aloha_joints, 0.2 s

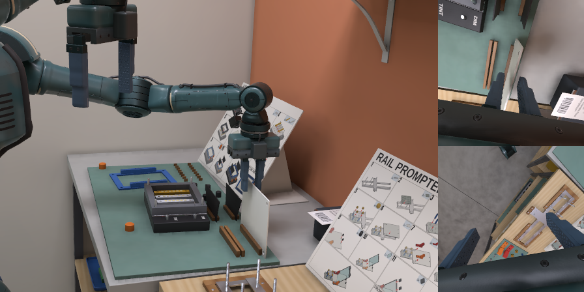R joints 143 59 -103 109 -53 112 -100, 333 -270 444, 0 0 -100, 43 90 0, 110. L joints 73 19 -60 50 62 -98 -52, 617 200 139, 0 0 -100, 98 22 0, 22. Torso joints 436. Base. Camera 431 -1147 620, 8 96 -28, 100 -7 4
[1.278, 0.324, -1.040, 0.879, 1.075, -1.711, -0.905, 0.20, 2.495, 1.025, -1.792, 1.906, -0.920, 1.948, -1.748, 1.00, 0.436, 0.000, 0.000, 0.000]

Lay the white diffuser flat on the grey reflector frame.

[1.273, 0.324, -1.040, 0.879, 1.072, -1.705, -0.905, 0.20, 2.495, 1.025, -1.792, 1.906, -0.920, 1.948, -1.748, 1.00, 0.436, 0.000, 0.000, 0.000]
